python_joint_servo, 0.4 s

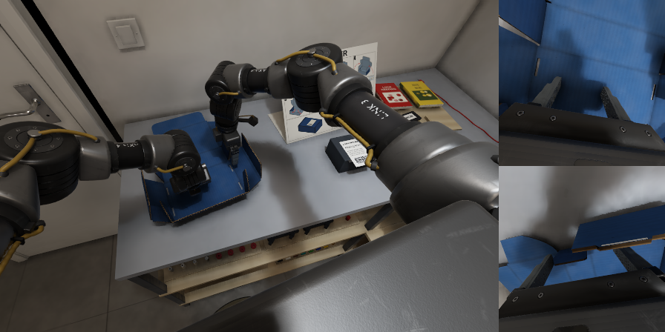R joints 84 10 -109 58 -65 1 47, 646 -160 59, 11 1 -99, -99 -4 -11, 110. L joints 81 -6 -119 76 -59 -27 -4, 571 -4 18, 43 2 -90, 5 -100 0, 75. Torso joints 783. Base. Camera 116 -28 671, 56 -23 -80, -37 -93 0
right.servo_j([1.468, 0.183, -1.910, 1.009, -1.137, 0.022, 0.824])
right.gripper.move(0.110)
left.servo_j([1.418, -0.109, -2.080, 1.325, -1.030, -0.479, -0.065])
left.gripper.move(0.075)
torso.move(0.783)
base.move(0.000, 0.000, 0.000)

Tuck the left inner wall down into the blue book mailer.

right.servo_j([1.560, 0.130, -1.998, 0.966, -1.295, 0.327, 0.795])
left.servo_j([1.401, -0.113, -2.090, 1.295, -1.013, -0.465, -0.087])
torso.move(0.781)
